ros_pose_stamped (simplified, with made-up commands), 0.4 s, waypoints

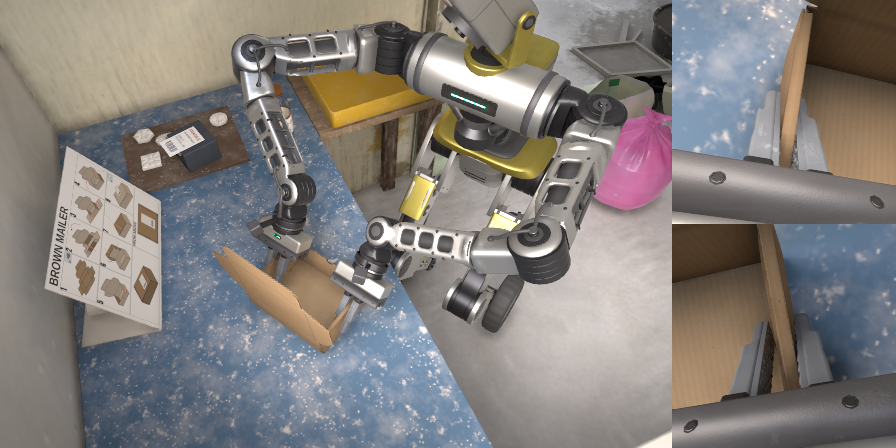R 525 -201 25, 53 0 -85, -1 -100 0, 18. L 534 -10 28, 74 -1 -67, -1 -100 0, 7. Base. Camera 887 305 975, -46 -40 -79, -60 80 -5
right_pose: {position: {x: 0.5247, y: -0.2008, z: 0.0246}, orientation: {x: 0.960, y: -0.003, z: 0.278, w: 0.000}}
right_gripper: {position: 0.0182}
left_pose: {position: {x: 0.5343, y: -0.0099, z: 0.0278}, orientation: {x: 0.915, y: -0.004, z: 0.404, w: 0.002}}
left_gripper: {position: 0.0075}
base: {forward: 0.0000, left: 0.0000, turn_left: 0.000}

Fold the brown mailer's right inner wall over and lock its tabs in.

right_pose: {position: {x: 0.5252, y: -0.2100, z: 0.0220}, orientation: {x: 0.962, y: -0.002, z: 0.275, w: 0.002}}
right_gripper: {position: 0.0045}
left_pose: {position: {x: 0.5355, y: -0.0083, z: 0.0114}, orientation: {x: 0.907, y: -0.004, z: 0.420, w: -0.001}}
left_gripper: {position: 0.0000}
base: {forward: 0.0001, left: 0.0000, turn_left: 0.001}
